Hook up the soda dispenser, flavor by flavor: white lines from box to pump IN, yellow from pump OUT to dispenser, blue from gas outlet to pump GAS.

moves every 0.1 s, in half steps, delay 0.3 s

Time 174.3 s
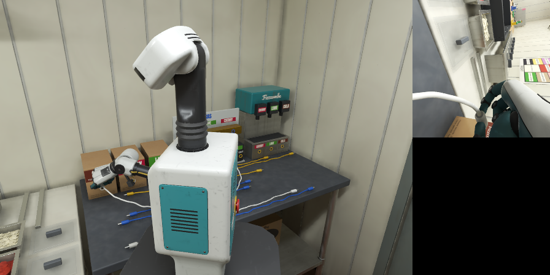C522 R378666515465575555415499447004t517533606i520559609m506545562r490543556l478542551e487642474

Rt503515492i501485490
Rt503510495i501489494
Rt502507496i500492495
Rt502507496
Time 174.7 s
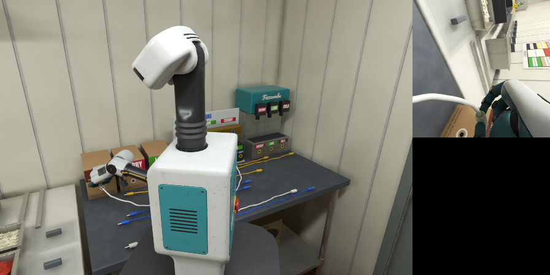C522 R374670522470576558411499454004t517533606i520559609m506545562r490543556l478542551e479643472

hold
hold
hold
hold
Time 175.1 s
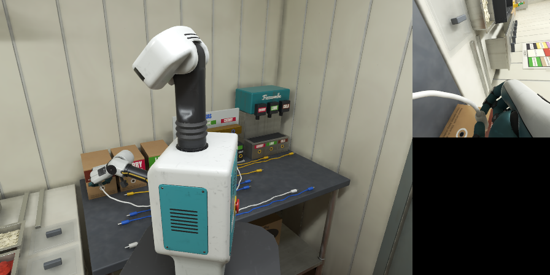C522 R374670522470576558411500454004t518533607i518559608m506545562r490543556l478542551e479643471

hold
R503514501
R504536505
R504560507
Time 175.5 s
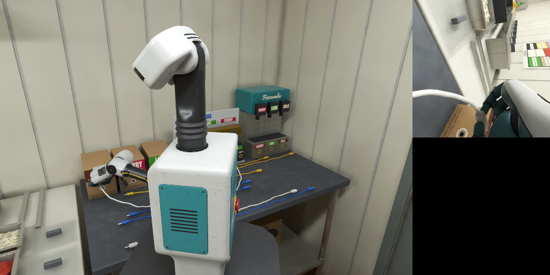C522 R374670522470576558411500454004t518533606i518559608m506545562r490543556l478542551e479643471

R505570509
R505562509502502499500
R504546505
R503522501
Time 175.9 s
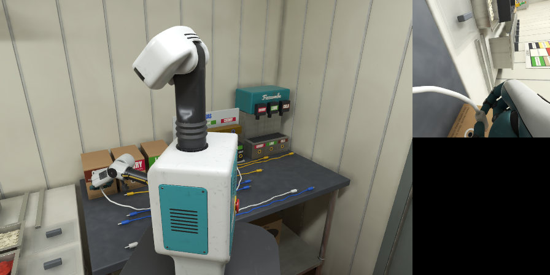C522 R374677523470576558411500454004t518533606i518559608m506545562r490543556l478542551e479644470

R504506499500500500500
hold
hold
hold
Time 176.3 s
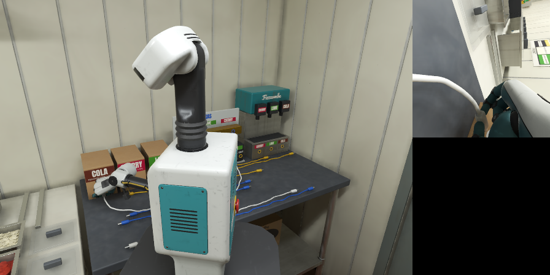C522 R375687524471576559411500455004t518533606i518559608m506545562r490543556l478542551e477645468

hold
hold
R498496501
R497494505
